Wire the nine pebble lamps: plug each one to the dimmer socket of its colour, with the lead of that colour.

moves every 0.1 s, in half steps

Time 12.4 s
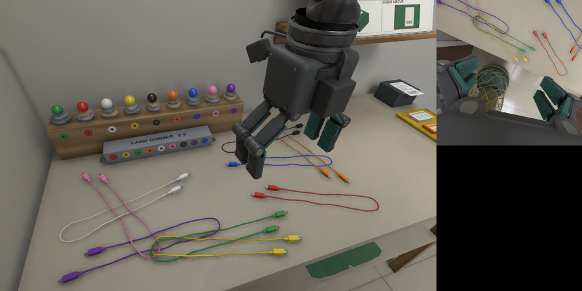C542 R526557313500600500590500544112e629448279

hold
B502500505
B507500517
B513500534
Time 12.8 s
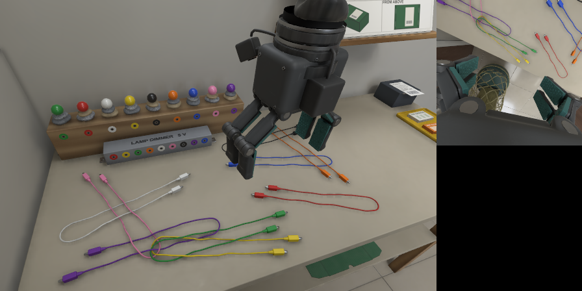C542 R520556313499600500588501547112e626448282

R492502502 B518501549
B523501561
R495500497 B525502565
B526502567
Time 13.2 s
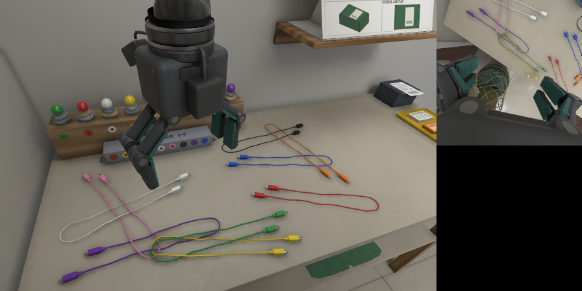C542 R487557309499600500578500563112e599448297

B525502564
B522501556
B517501543
R504498499 B512501529
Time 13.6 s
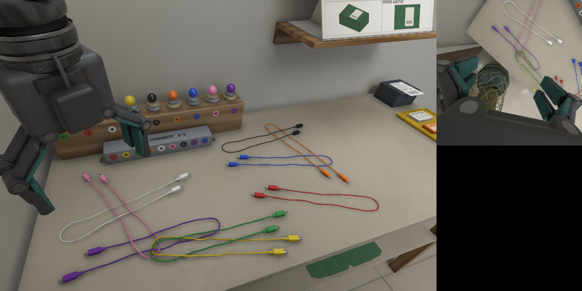C542 R461557302500600500568500574112e571448307

B505500513
R504498501
hold
hold
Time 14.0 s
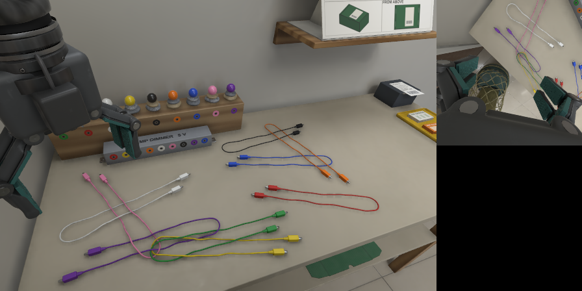C542 R460556301499600500567500575112e568448308

R498502501
hold
hold
R512508511500496500500
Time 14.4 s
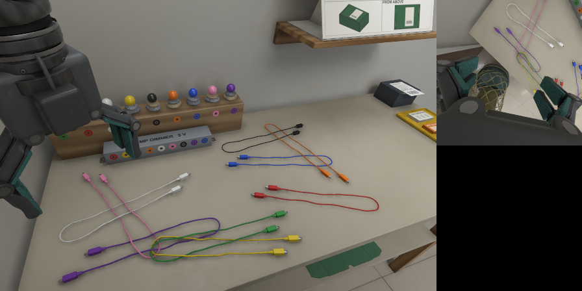C542 R460557301499600500566500575112e568448308

R523520529500492500495
R543534552500488500500
R559546570500484500491e555536550
R570552579500480500500e563546558
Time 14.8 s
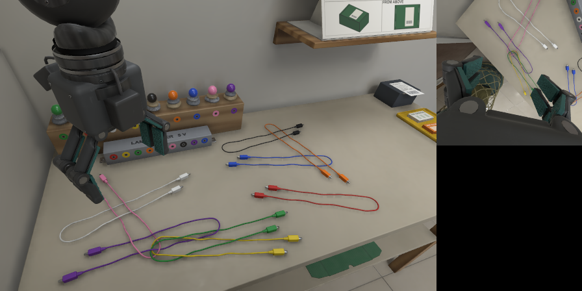C542 R470565313499600500558501581103e576453316

R571556583500480500496e567548555
R571556583500480500500e565548549
R570556581502478499496e564550546
R568554582502478499500e565550541
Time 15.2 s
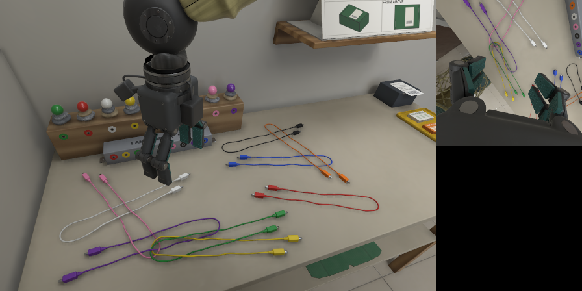C542 R485577331499600500544501590095e591463327

R571554583502480499496e565554537
R571554583502480499500e565556535
R569554584502478499496e562556532
R571556583501478498500e561556528
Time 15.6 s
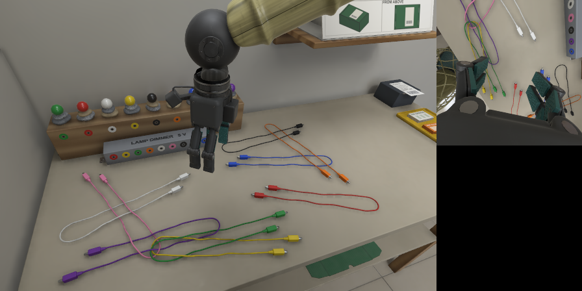C542 R500589350499600500529501596086e605476335

R571556583501480498496e559558524
R571554583502480499500e558558520
R569554584502480499496e555556517
R571554583502478499500e553558516
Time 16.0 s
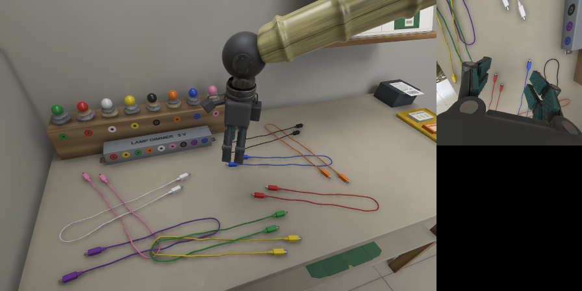C542 R516602368499600499514501599078e618489340

R568554582502478499496e550554512
R566552580502480499500e543554512
R562548575502482499500e536550510
R549536558502486499500e527540507
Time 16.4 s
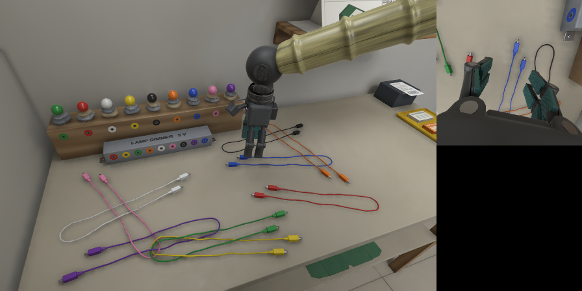C542 R530613385499600499500501600073e629501343

R532524538502490499500
R514510519
hold
hold
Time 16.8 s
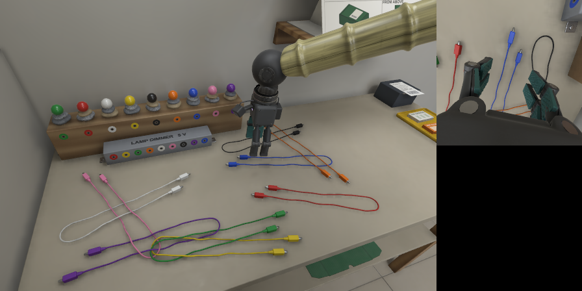C542 R533615388499600500497500600073e631505343

R499496498
R500500500500500500460
R495514506500498500460
R491532513499498498460
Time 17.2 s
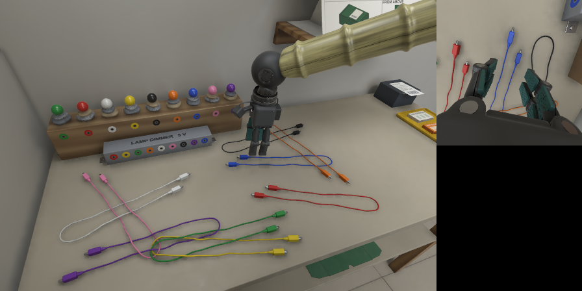C542 R532617389500600500496500600045e630505344

R487552519499498498466
R487566519500498500500e463522522
R493560512e476526518
R499544502
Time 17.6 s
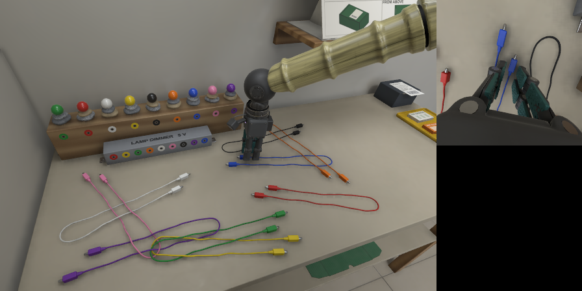C542 R530630393500600499495501600024e622509348

R499520498
hold
hold
R499498498502500499476
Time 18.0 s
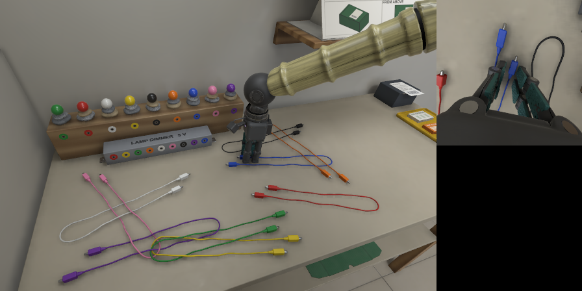C542 R530632392500600500495500600024e621510348

R500500500
hold
hold
hold
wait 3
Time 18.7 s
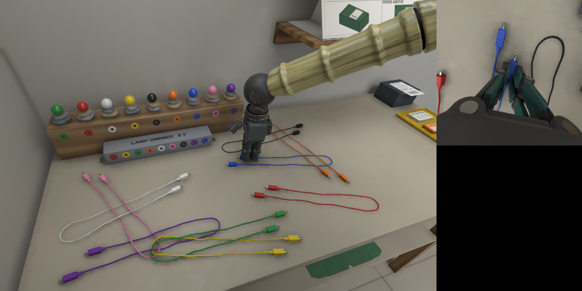C542 R530632393500600500495500600011e621509348

R498496499
hold
hold
hold
R499478498
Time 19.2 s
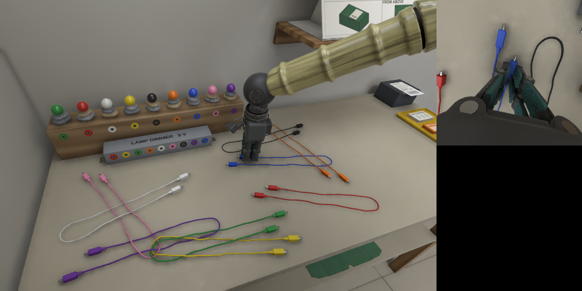C542 R530631393500600500495500600011e621509348

R493454496500508500500
R471438492500534500500e489466491
R446440487500562500500e459456496
R430462483500580500500e429450498
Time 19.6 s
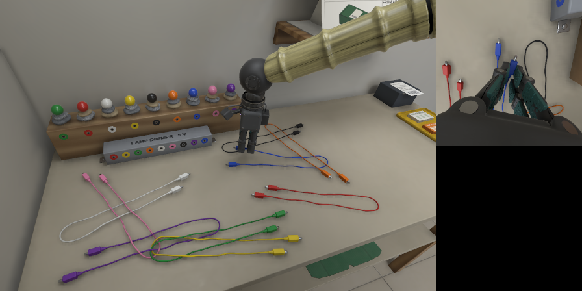C542 R524620391500600500519500598011e618502347

R426486483499588498500e413454501
R426496483500592500500e406460501
R426500484500590500500e405462497
R429510486500586500500e403472498
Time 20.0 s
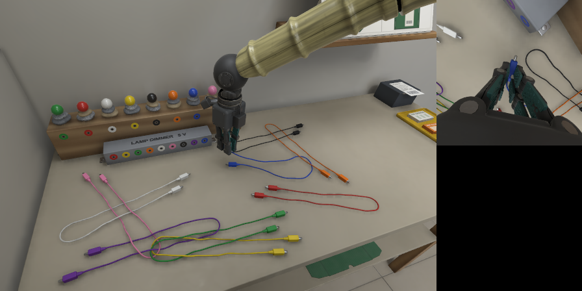C542 R509619388501600499576500565011e598493347

R431522493500580500500e406486499
R450532509501552502500e430504504
R475534522501522502500e461520510
R493522519501506502500e486518510
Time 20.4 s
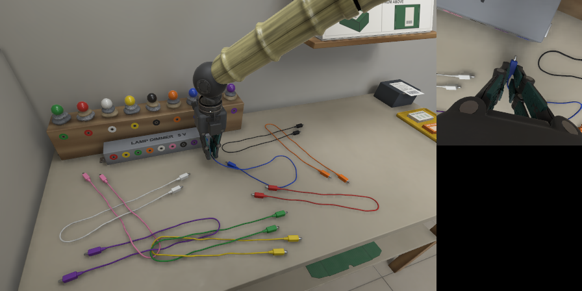C542 R498625389501600499595500531011e582493347

hold
hold
hold
hold
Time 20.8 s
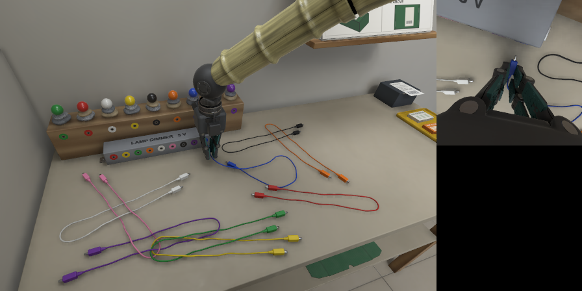C542 R497626390500600499595500530011e581494348

hold
hold
R500498500
hold
hold
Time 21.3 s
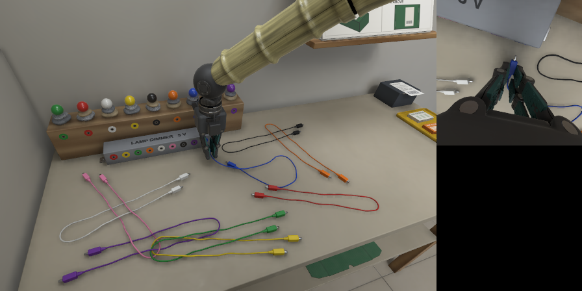C542 R498626390500600499595500530011e582494348

hold
R496498514
R492498528498500499500
R492498528
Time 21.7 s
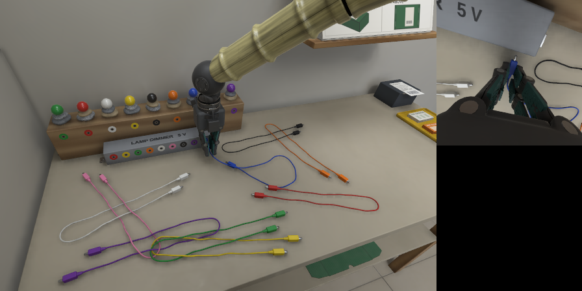C542 R497626394501600498595500530011e580496349

R494502521500500500500
R493498517502500501500
R493498519504500501500
R494500521504500501500
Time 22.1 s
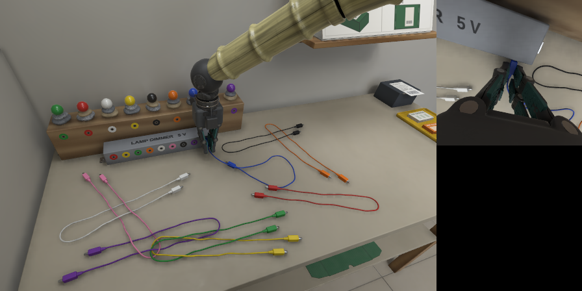C542 R496626397501600498595500531011e579497349

R496500520
R496500516
hold
hold
R498500507
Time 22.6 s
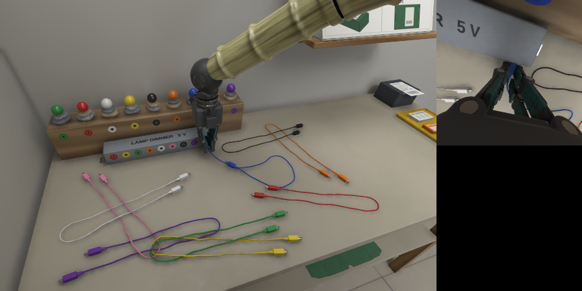C542 R495626397501600498595500531011e578498350

R500500500502500501511
hold
hold
hold
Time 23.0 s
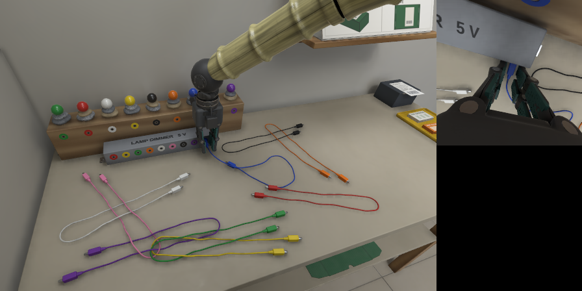C542 R495626398500600499595500531022e579497349

R501496496
R501484496502500499500e511494497
R505468490502500499504
R521458466500496500500
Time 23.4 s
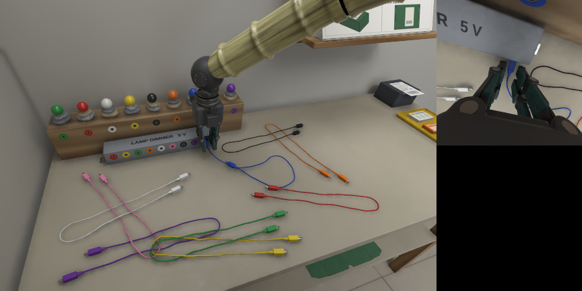C542 R496623397500600500595500531025e581495349

R540456444500486500522
R559468439500460500500e583474484
R570482441500436500527e601496489
R572492447498430501500e602508490
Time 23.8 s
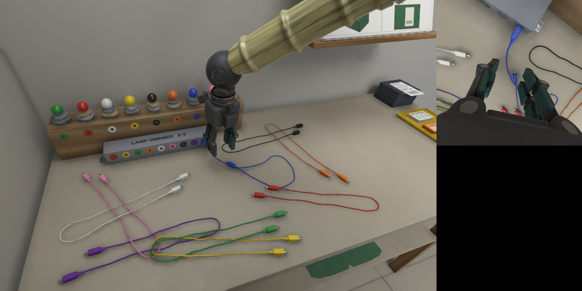C542 R508616385500600501583500555059e598490345

R563492452498434499513e591510490
R547492463499448498500e569510492
R530496474499466498500e544508495
R515498487499482498500
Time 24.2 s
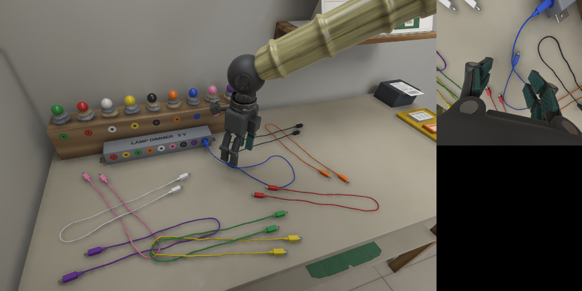C542 R518615377499600500556500583072e613492343

hold
hold
hold
hold
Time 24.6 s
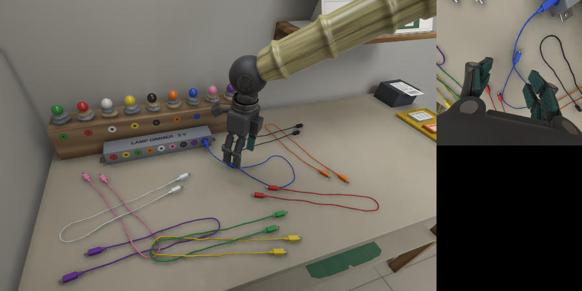C542 R519615376500600500554500584072e614492343

hold
R500516506500504500460
R502534512500506500460
R501554518500508500460
